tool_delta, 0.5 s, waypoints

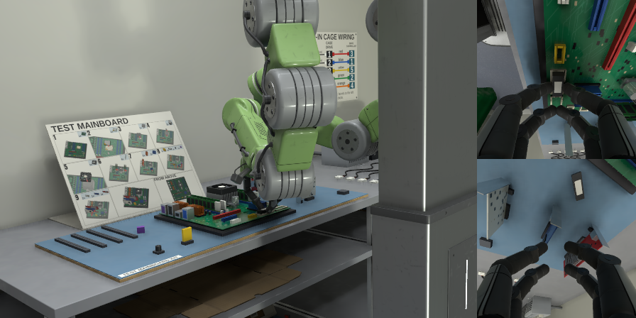R 97 284 1644, 11 92 37, -96 0 29, 22, tips 18 -19 147, 18 19 147, -18 19 146, -18 -19 147. L 62 348 1404, 23 92 30, -71 -5 70, 11, tips 18 15 147, 18 -12 147, -18 -6 146, -18 7 146. Base. Camera 1258, -1 16 99, 100 4 0

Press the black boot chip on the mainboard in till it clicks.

R500500500500500500501t500499499i500500500m500501500r500499500 L500500500502500500512t500505500i500493500m500489501r500511501 B500500500
